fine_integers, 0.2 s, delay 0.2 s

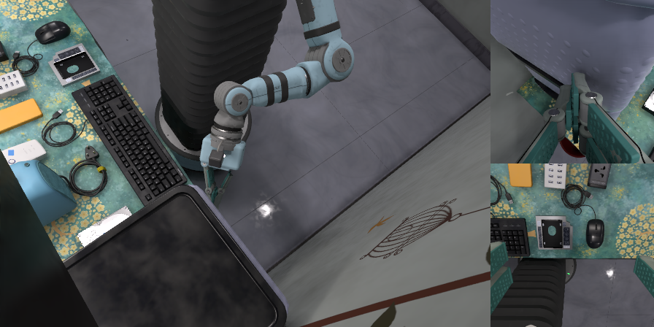R 552 -211 367, 0 0 -100, 0 -100 0, 120. L 404 550 284, 51 56 -66, 64 -75 -14, 0. Camera 559 669 982, -35 -21 -91, -79 58 18
55184,-21148,36675,31411,6,13,11996,40442,54991,28399,-24132,-8016,-10095,0

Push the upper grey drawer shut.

55219,-21152,36651,31415,5,10,11999,41235,55056,28362,-24130,-7981,-10086,0
